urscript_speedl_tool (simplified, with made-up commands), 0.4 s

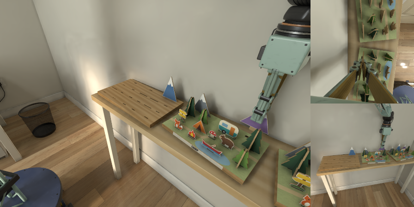R 334 303 405, -1 100 1, -75 0 -66, 2. Camera 1184, 0 54 84, 100 0 0

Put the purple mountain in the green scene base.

speedl(in_tool([0.001, 0.000, 0.025, -0.01, -0.02, 0.00]), a=5)
rq_move(255)
